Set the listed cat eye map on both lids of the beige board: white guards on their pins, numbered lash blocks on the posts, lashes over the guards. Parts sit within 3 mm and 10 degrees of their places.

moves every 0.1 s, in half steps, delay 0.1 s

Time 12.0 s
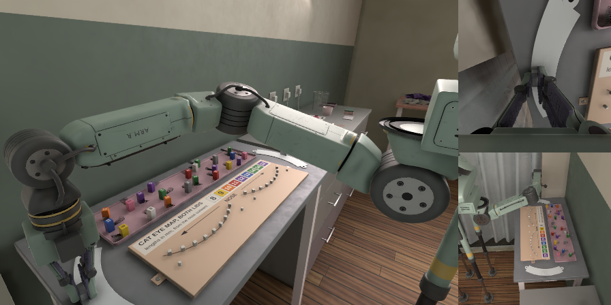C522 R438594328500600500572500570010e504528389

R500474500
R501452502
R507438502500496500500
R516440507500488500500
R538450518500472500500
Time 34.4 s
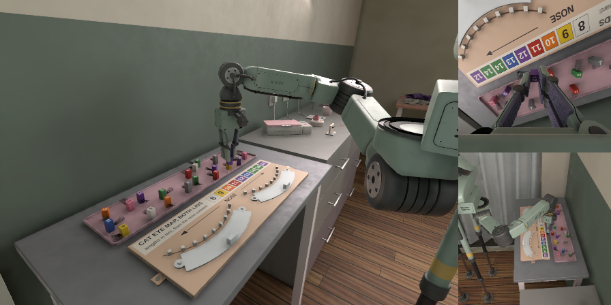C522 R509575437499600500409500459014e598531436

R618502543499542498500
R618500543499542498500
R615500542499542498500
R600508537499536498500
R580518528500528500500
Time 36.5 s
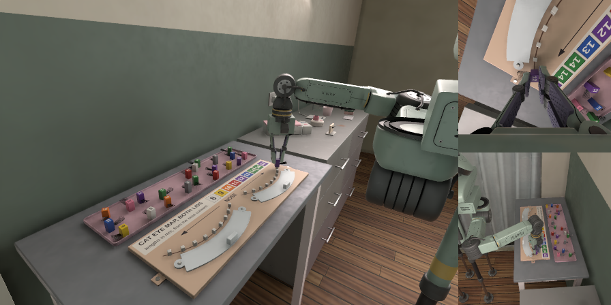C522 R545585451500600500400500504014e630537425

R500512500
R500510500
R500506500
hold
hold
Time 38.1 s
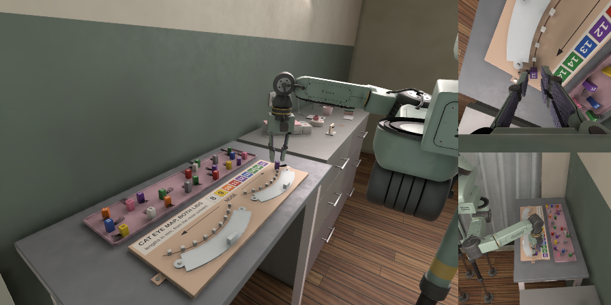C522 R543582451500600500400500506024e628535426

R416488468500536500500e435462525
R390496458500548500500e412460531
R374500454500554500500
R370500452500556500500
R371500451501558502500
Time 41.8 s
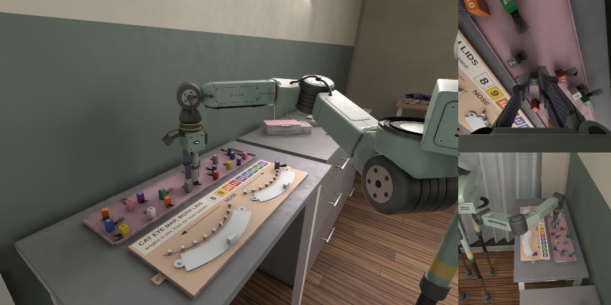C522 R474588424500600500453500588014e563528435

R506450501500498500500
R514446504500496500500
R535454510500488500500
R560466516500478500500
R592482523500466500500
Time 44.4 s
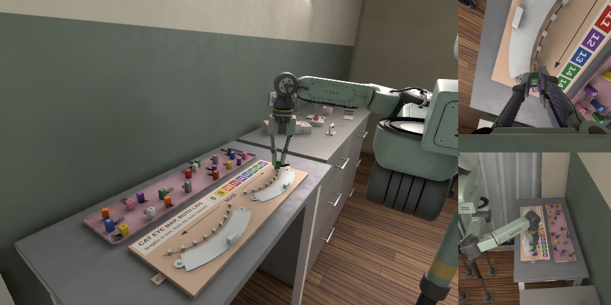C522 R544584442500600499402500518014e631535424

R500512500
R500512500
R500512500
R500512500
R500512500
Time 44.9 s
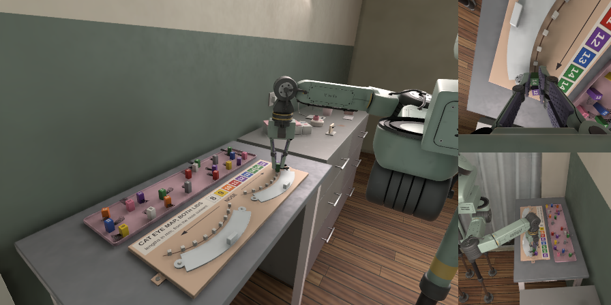C522 R544587442500600499402500518014e631537424

R500508500
hold
hold
R500504500500500500510
R500504500500500500509
hold
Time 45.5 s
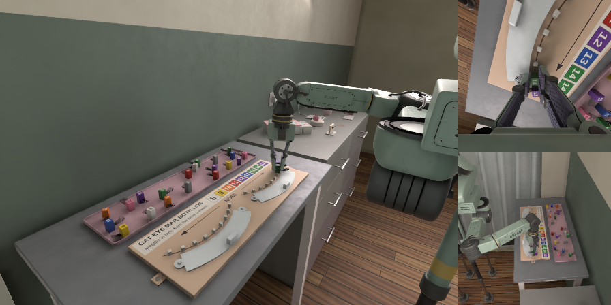C522 R544588442500600500402500518019e631537424

hold
R500494500
R499486498
R500476500500502500500
R497470503500504500500
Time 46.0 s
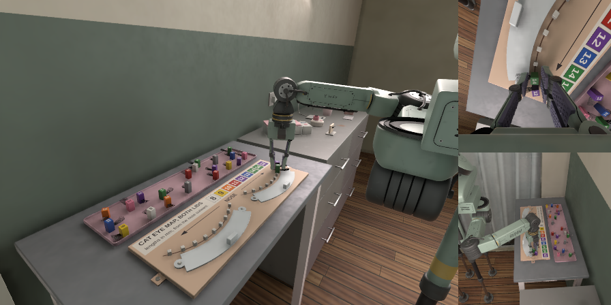C522 R544585442500600499402500519023e631536424

R494470508500514500500
R486476517500530500500
R479484528500550500500
R468492539500572500500
R460498546502588499500
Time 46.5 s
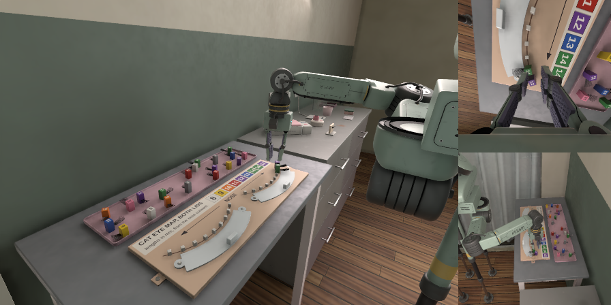C522 R539580448500600499414500550023e626531426

R455500550502592499500
R457500548501592502500
R458500550501592502500
R458500550503594500500
R458500550503592500500
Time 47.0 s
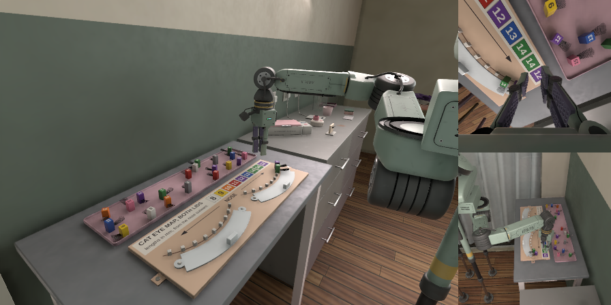C522 R528580460500600499478501598023e613524430

R457500548501592502500
R458500550501592502500
R457500551501594502500
R458500550502594499500e440512518
R457500548502594499500e442518517
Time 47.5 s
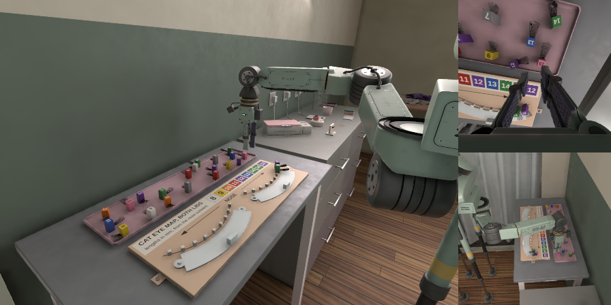C522 R517580473500600499557500582023e598522434

R455502550503594500500
R457500551503594500500
R458498550501592502500
R460500546501586502500
R465504539501574502500
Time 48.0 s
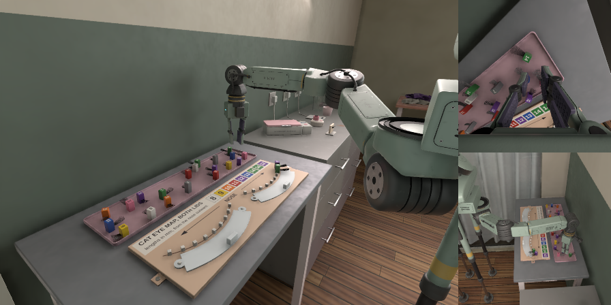C522 R506580486500600499599500515023e581524436

R476508528502556499500
R486512517502536499500
R492512509503518500500
R497510505
R501506502
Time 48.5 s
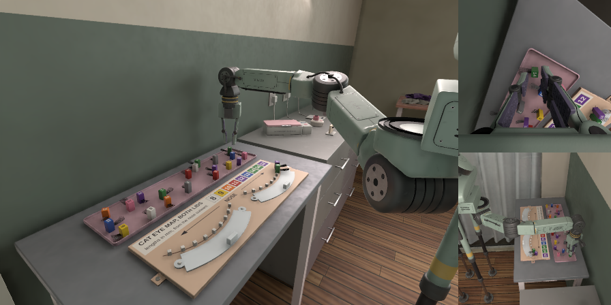C522 R502582490500600500599500486023e575526436

R500504500500500500500
hold
R500500500
hold
R501500502500502500500
R501504502500508500500
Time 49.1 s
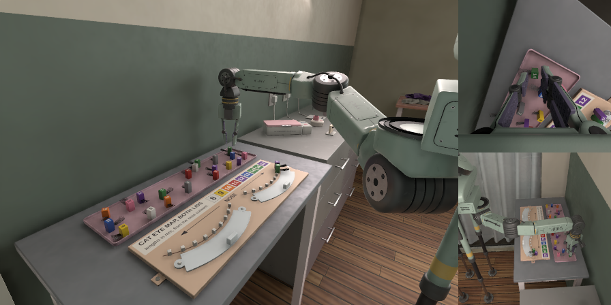C522 R502583490500600500599500484023e575526436

R503510503500510500500
R503516503500510500500
R501518502
R500520500500504500500
R500520500
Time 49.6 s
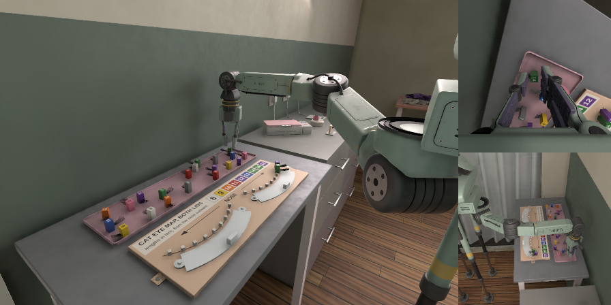C522 R503587491500600500598500478023e575528436

R500516500
R500510500
hold
hold
hold
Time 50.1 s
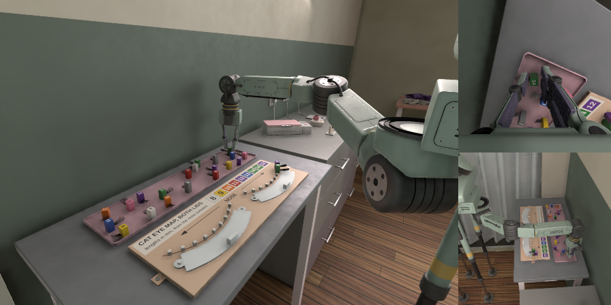C522 R503589491500600500598500478023e576529437

R500498500500500500485
hold
hold
hold
hold
hold
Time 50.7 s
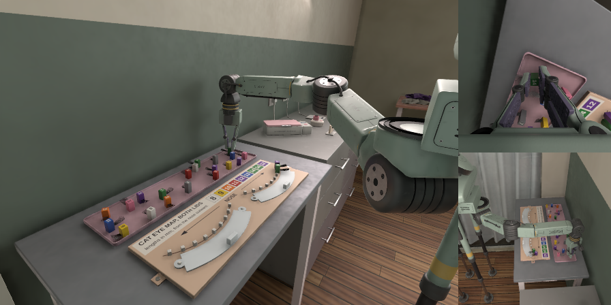C522 R503589491500600500598500478015e576529437

hold
hold
R500494500
R500478500
R499458498500498500500
R502448496500494500500
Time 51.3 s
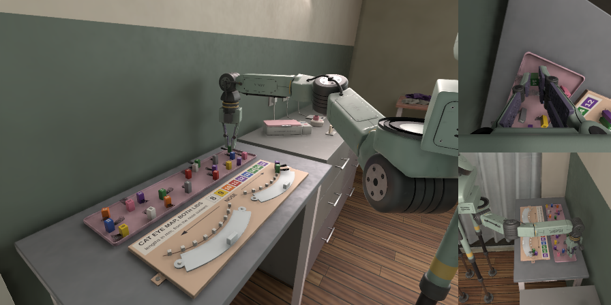C522 R503585491500600500598500478014e575527436

R507448489500484500500
R516458479500466500500
R525472464500446500500
R535486451499422498500
R541496440497406500500
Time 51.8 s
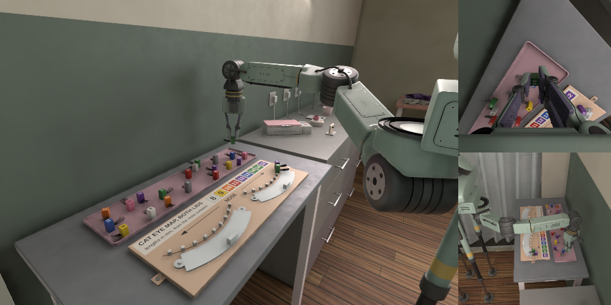C522 R509575482500600501597499523014e583521435

R545500435497398500500
R546500433497396500500
R546500436499398498500
R544502438499398498500
R545502435497396500500
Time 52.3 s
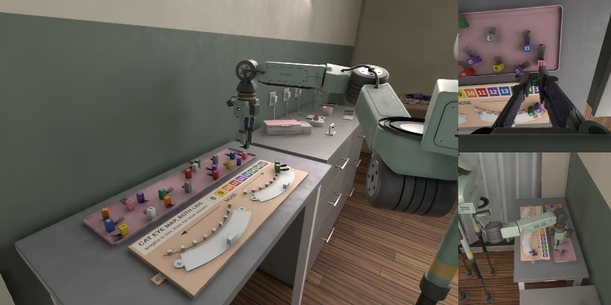C522 R519575467500600501550499587014e602522432

R545502435497396500500
R545502435497398500500
R546500436499398498500
R546500436499398498500
R546502436499398498500
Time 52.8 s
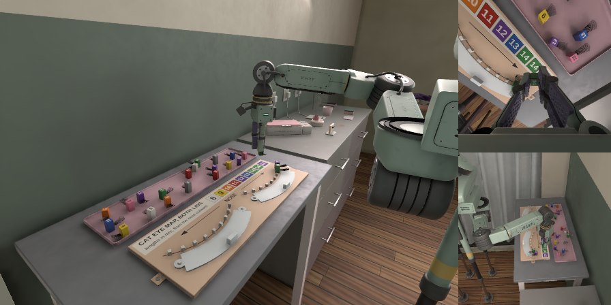C522 R531575451500600501462499592014e618527429

R543502436499400498500
R541504440499404498500e545510479
R535510448499418498500e539502478
R528518462497438500500e531512485
R517528476497462500500
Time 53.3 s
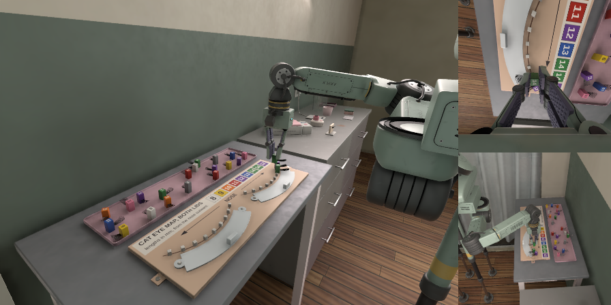C522 R540577437499600501409499541014e629531424

R508530488497480500500
R503526495499492498500
R500518500
R500510500
hold
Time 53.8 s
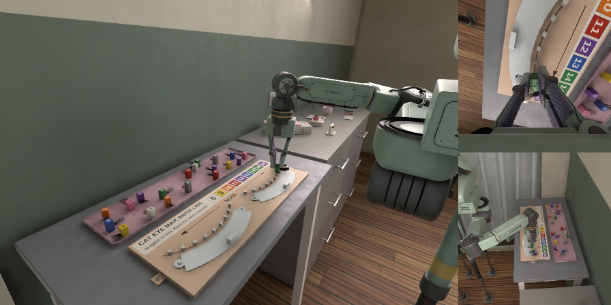C522 R541583435500600500405500532014e630535424

R500500500
hold
R500502500
R500506500
R500510500
R500512500
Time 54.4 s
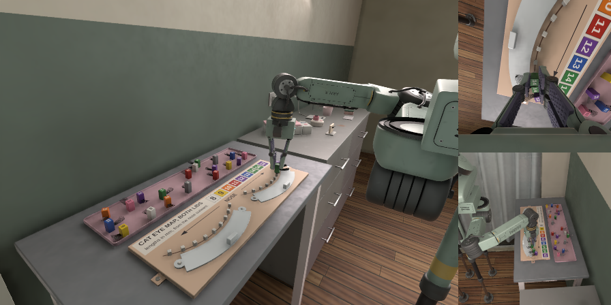C522 R541584435500600499405500532014e630535425

R500510500
R500510500
R500512500
R500512500
R500512500
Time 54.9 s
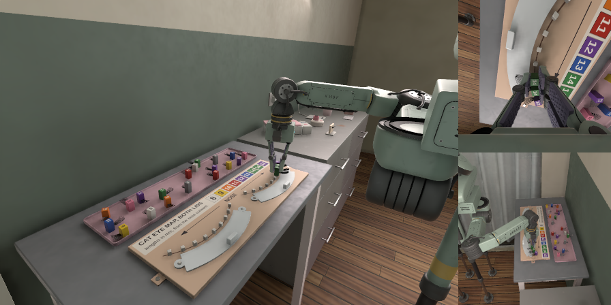C522 R541587435500600500405500532014e630537425

R500508500
hold
hold
R500500500
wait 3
R500500500500500500510
R500500500500500500509
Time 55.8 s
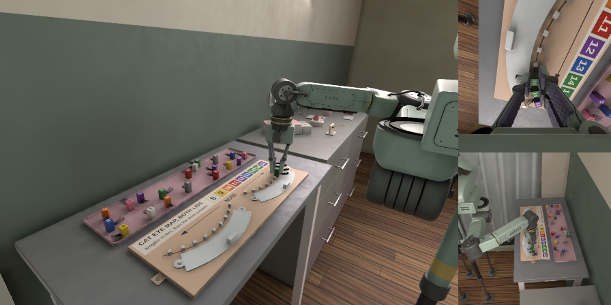C522 R542587435500600500405500532014e631537425

hold
hold
R500498500
R500490500
R498480501
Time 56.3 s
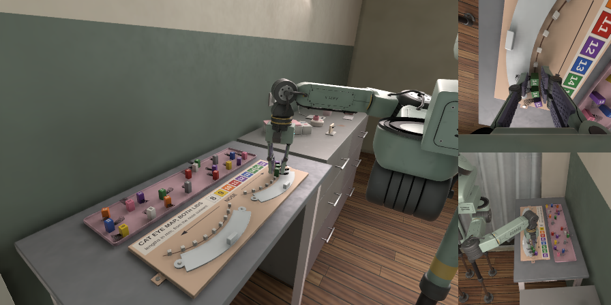C522 R542587435500600500405500532023e630537425

R497472503500504500500
R495472507500514500500
R490476513500532500500
R482484520500550500500
R473492530500572500500
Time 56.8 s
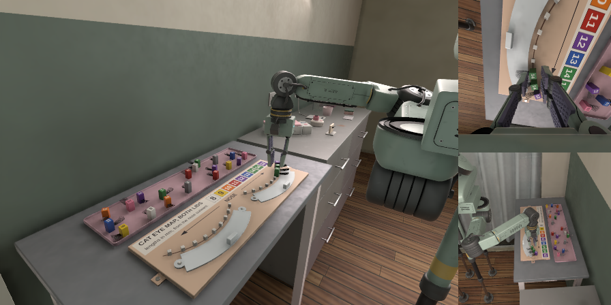C522 R540581437500600500411500547023e628532425

R468498537500586500500
R468500539500592500500
R466500538501592502500
R466500538503592500500
R466500538502592499500
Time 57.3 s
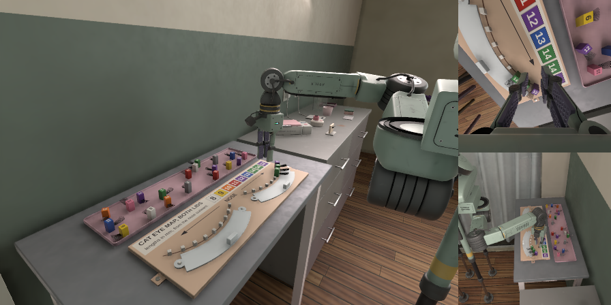C522 R531580447500600500476500597023e619524427

R466500538500592500500e463494515
R466500538501592502500e466508518
R468502539501594502500e463502515
R468500539503592500500e461488509
R466498538501592502500e462502513
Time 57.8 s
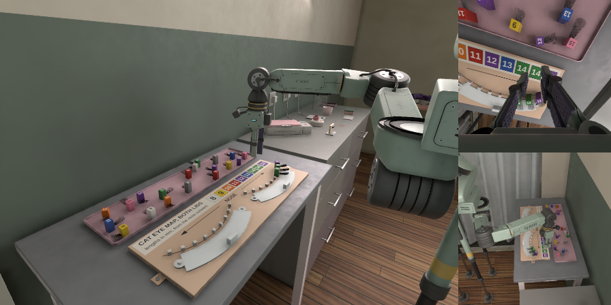C522 R523580456500600500547500588023e609522431

R466500538500594500500e461512516
R466502538500592500500e459504513
R466500538502592499500e457492507
R466498538503594500500
R466500538501592502500
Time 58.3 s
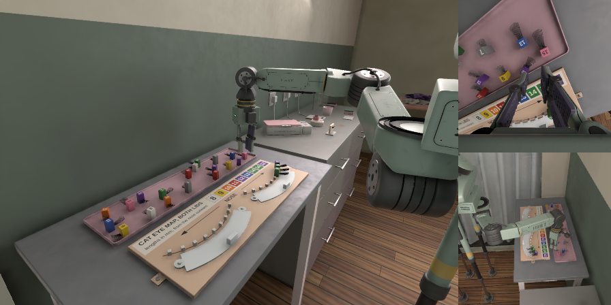C522 R515580466501600500597500525023e597522434

R466500538501592502500
R470500535500586500500e458516512
R474504532502574499500e463522512
R481510524500556500500
R489510515500534500500
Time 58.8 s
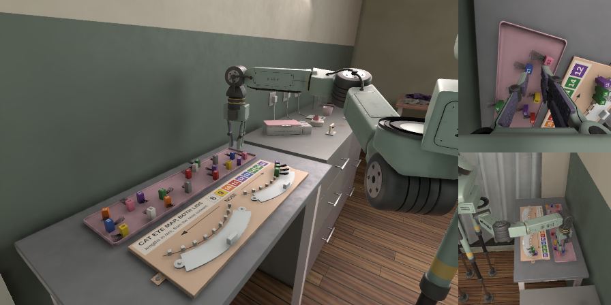C522 R507581475500600500589499454023e587524436

R495510507501518502500
R497510503
R500508500502502499500
hold
hold
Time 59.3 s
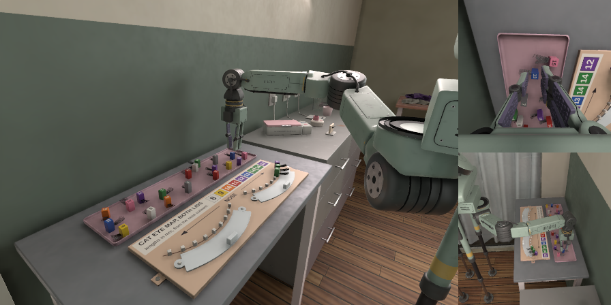C522 R506583476501600500582500443023e586525436

R500500500
hold
R500504500
R500512500
R500520500
R500522500
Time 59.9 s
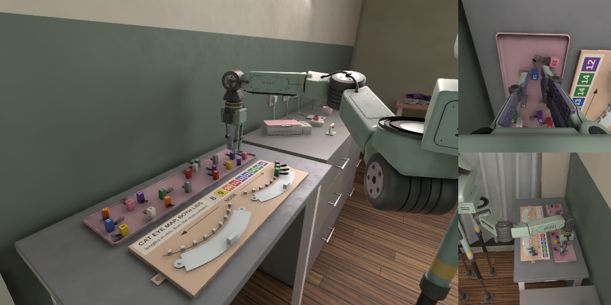C522 R506585476501600500582500443024e586526436

R500518500
R500512500
R500508500
hold
hold
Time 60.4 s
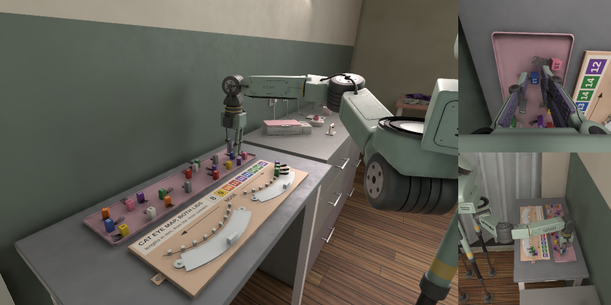C522 R506588476501600500582500443023e587527437

hold
R500500500500500500485
hold
hold
hold
hold
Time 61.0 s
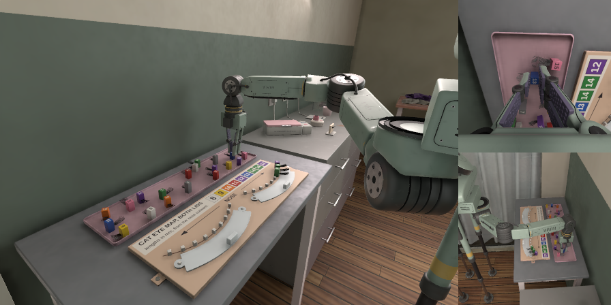C522 R506588476501600500582500443015e587527437

hold
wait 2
R500492500
R500476500
R502458499500498500500
R502448496500494500500
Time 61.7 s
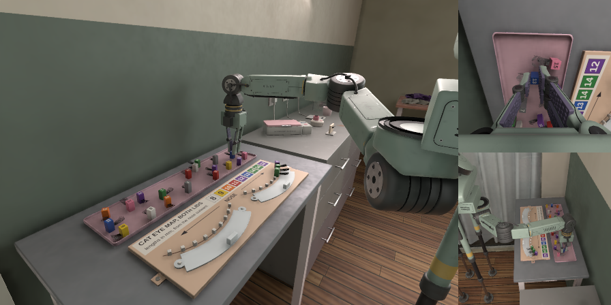C522 R506585476501600500582500443014e586525436

R505448493500486500500
R511456485500468500500
R520472473500446500500
R526486463500424500500
R532496453497410500500
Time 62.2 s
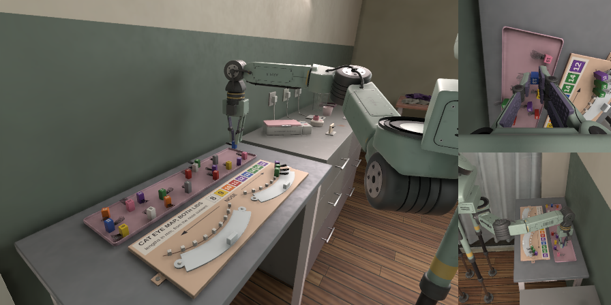C522 R509575472500600501595500469014e592521434

R535500451497404500500
R535502451499402498500
R533502452500402500500
R533502452500402500500
R535500451497402500500
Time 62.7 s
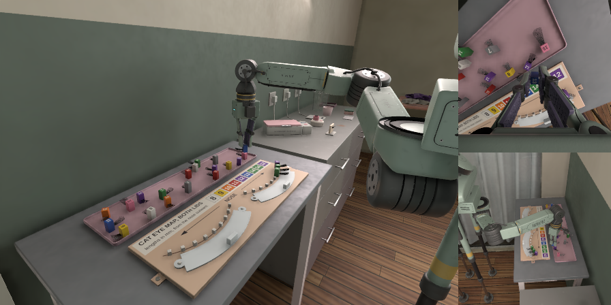C522 R517575460500600501586500551014e605525433

R535500451499402498500
R535500451499402498500e539530497
R533500449499400498500
R533500452499402498500e535522492
R533500452499404498500e539500484
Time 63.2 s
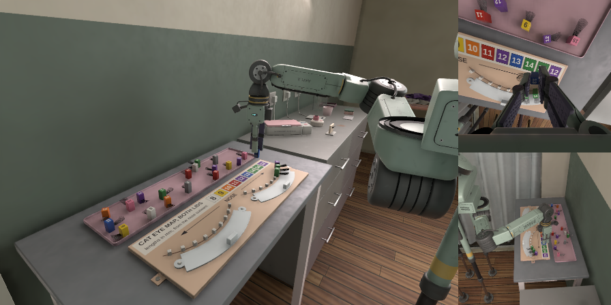C522 R526575447500600501516499599014e615531431

R535500451497402500500e536500484
R535500451497400500500e539488478
R535502451499400498500e536496481
R532502453500408500500e533502483
R525510461500424500500e527496483
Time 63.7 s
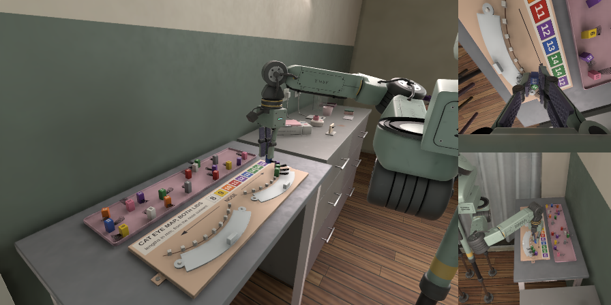C522 R535575435500600500435500576014e625530427

R518518472499442498500e524502488
R512526483499462498500e512510495
R506530492497480500500
R503526497
R502520499500498500500
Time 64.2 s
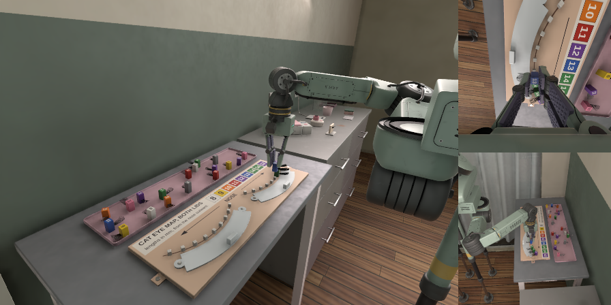C522 R539580429500600499411500546014e628533425

hold
hold
hold
R500502500
R498506501
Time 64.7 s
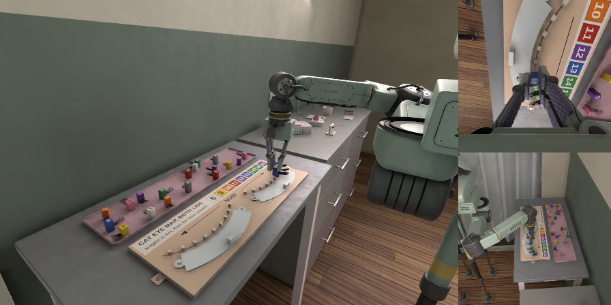C522 R539582429500600500411500546014e628533425

R498510501
R498510501
R500512500
R500512500
R502512499
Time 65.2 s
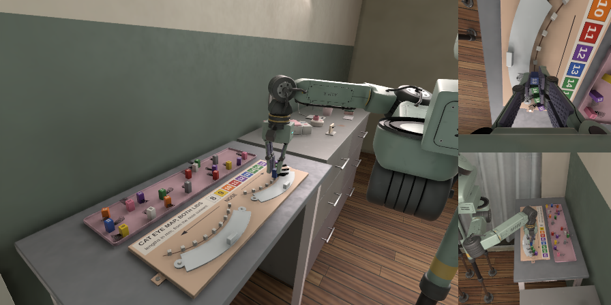C522 R539585429500600500411500546014e628534426

R500512500
R500510500
R500506500
hold
R500502500
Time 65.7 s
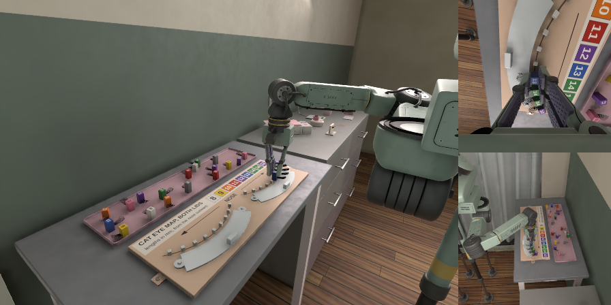C522 R539587429500600500411500546014e628535426

hold
R500502500500500500511
hold
hold
hold
hold
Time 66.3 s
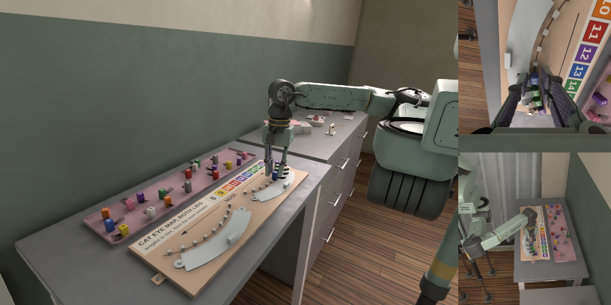C522 R539587429500600500411500546025e628535426

R500492500
R500482500
R500474500500504500500
R498472501500508500500
R495474507500524500500
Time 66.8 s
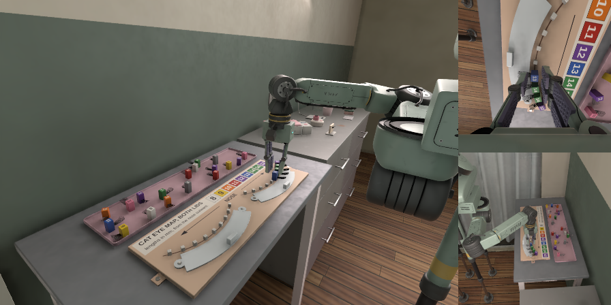C522 R539582429500600500412500548025e628533425

R492480512500540500500
R486488517500564500500
R482496522500584500500
R479500525500592500500
R479500525500596500500
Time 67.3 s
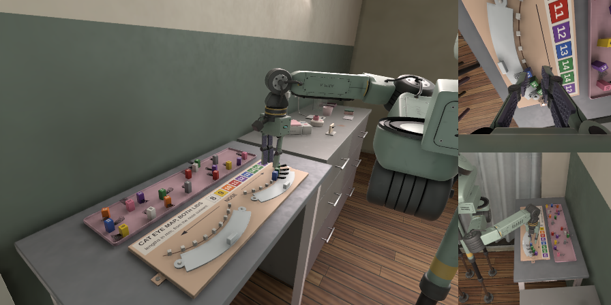C522 R535580434500600500453500588025e625525425

R479500525501598502500e480482504
R480500527501598502500e482500510
R480500527500596500500
R479500525500596500500e478498511
R479500525501596502500e478502511
